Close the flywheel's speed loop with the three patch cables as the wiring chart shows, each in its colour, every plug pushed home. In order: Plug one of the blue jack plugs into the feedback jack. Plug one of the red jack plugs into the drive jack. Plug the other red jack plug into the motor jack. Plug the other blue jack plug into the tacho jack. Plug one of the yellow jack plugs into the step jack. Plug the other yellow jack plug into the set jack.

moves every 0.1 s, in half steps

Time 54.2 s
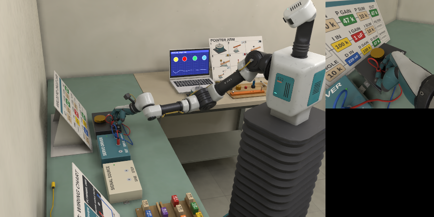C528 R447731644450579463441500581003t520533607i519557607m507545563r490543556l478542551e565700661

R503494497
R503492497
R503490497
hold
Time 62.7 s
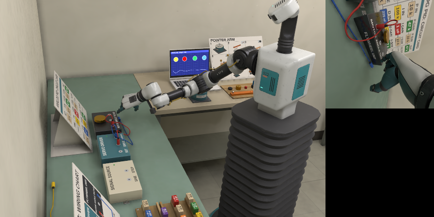C528 R463730678476577559407500463058t515497624i515597625m506544574r490540566l479540559e565695699

R501518512500474500500
R502524508501482502500
R501530502
R501534498500498500500
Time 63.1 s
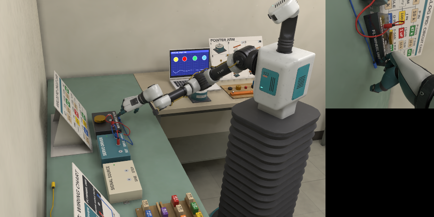C528 R463735680470576557412500453058t515497624i515597625m506544574r490540566l479540559e567692704

R501534498
R502528499
R502522499
R507510504
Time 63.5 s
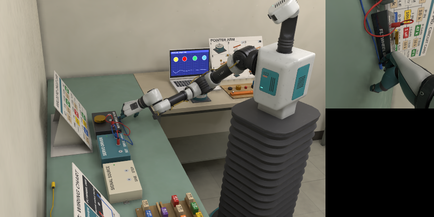C528 R463741680470577557412500453058t515497624i515597625m506544574r490540566l479540559e569696701

R514502507
R520496511
R524496514
R527496518
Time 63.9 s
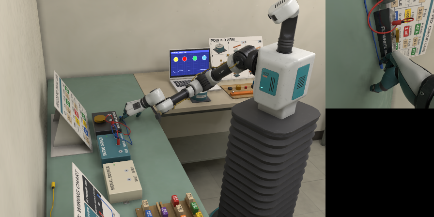C528 R466741682469576557412500453058t515497624i515597625m506544574r490540566l479540559e571694706

R527496518
R525496516
R525498516
R527496516
